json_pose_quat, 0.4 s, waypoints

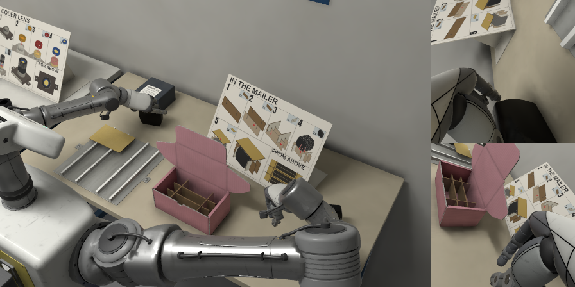R 518 -350 188, 0 0 -100, 70 71 0, 4, tips 16 36 134, 17 64 136, 6 48 80, -11 44 71. L 822 329 66, 62 17 -76, -32 95 -5, 71, tips 9 9 133, 17 -110 135, 7 -47 81, -11 -43 71. Base. Camera -267 -675 1257, 61 40 -68, 53 -85 -1
{"right": {"position": [0.518, -0.350, 0.188], "rotation": [0.001, 0.381, 0.925, 0.000], "gripper": 0.004, "thumb": [0.016, 0.036, 0.134], "index": [0.017, 0.064, 0.136], "middle": [0.006, 0.048, 0.080], "ring": [-0.011, 0.044, 0.071]}, "left": {"position": [0.822, 0.329, 0.066], "rotation": [0.341, -0.161, 0.925, 0.030], "gripper": 0.071, "thumb": [0.009, 0.009, 0.133], "index": [0.017, -0.110, 0.135], "middle": [0.007, -0.047, 0.081], "ring": [-0.011, -0.043, 0.071]}, "base": [0.000, 0.000, 0.000]}

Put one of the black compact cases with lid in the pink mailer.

{"right": {"position": [0.519, -0.350, 0.188], "gripper": 0.003, "thumb": [0.017, 0.036, 0.134], "index": [0.017, 0.065, 0.136], "middle": [0.006, 0.047, 0.080], "ring": [-0.011, 0.044, 0.070]}, "left": {"gripper": 0.064, "thumb": [0.009, 0.006, 0.133], "index": [0.016, -0.105, 0.135], "ring": [-0.011, -0.044, 0.072]}}
